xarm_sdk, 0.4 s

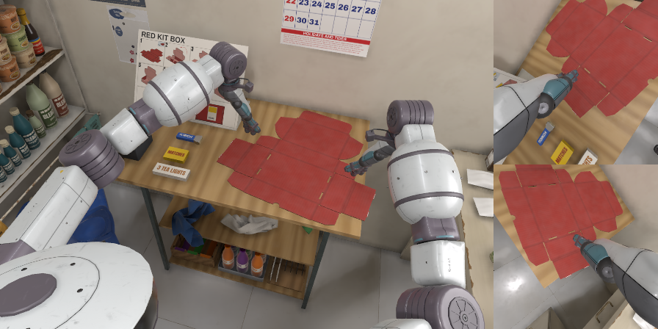R 818 -430 925, -49 -22 -84, 77 35 -54, 34, tips 73 128 92, 37 175 123, 6 190 126. L 899 41 937, -52 25 -82, -74 34 58, 35, tips 73 -128 92, 38 -177 119, 6 -189 126. Base. Camera 75 -253 1720, 67 18 -72, 28 -96 2
right.set_servo_cartesian([817.9, -429.8, 924.9, -147.6, 0.0, 114.7])
right.set_gripper_position(241)
right.move_thumb(72.7, 128.0, 91.8)
right.move_index(37.0, 174.7, 123.1)
right.move_middle(6.3, 189.5, 125.9)
left.set_servo_cartesian([898.9, 41.3, 936.6, 144.7, 0.2, -114.8])
left.set_gripper_position(253)
left.move_thumb(72.8, -127.7, 91.6)
left.move_index(38.0, -177.5, 119.5)
left.move_middle(6.3, -189.4, 125.9)
base.move(0.0, 0.0, 0.0)

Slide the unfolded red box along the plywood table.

right.set_servo_cartesian([818.7, -432.5, 922.2, -147.6, 0.0, 114.7])
right.move_thumb(72.2, 128.6, 92.0)
right.move_index(37.5, 178.9, 117.8)
right.move_middle(6.3, 188.9, 126.1)
left.set_servo_cartesian([899.4, 38.1, 934.5, 144.8, 0.2, -114.9])
left.set_gripper_position(251)
left.move_thumb(72.5, -127.8, 91.6)
left.move_index(38.0, -177.5, 119.4)
left.move_middle(6.3, -188.9, 126.1)
base.move(0.2, 0.0, 0.0)
